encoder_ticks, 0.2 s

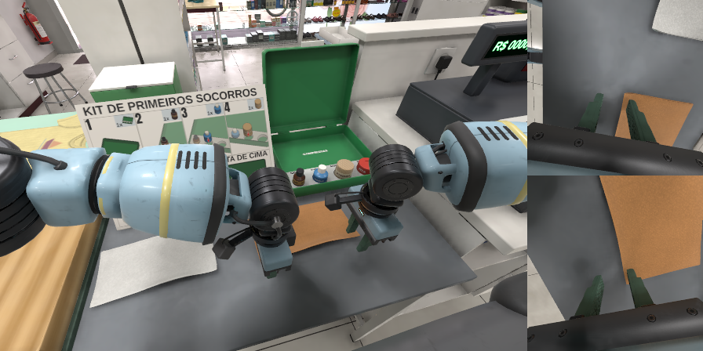R joints 131 63 -121 126 83 -71 -26, 397 -296 834, 0 -1 -100, 100 -2 0, 37. L joints 121 -3 -108 94 -87 72 6, 394 -85 834, -1 1 -100, 100 -1 -1, 37. Torso joints 393. Base. Head -15 45. Camera 197 -22 1299, 68 -18 -71, -26 -97 0
3534,2767,668,3484,2987,1240,1752,37,3430,2018,824,3123,1057,2871,2112,37,393,0,0,2048,1876,2561

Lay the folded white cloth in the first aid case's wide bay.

3546,2716,701,3501,3021,1223,1811,38,3464,2086,831,3199,1072,2877,2113,38,394,0,0,2048,1876,2560
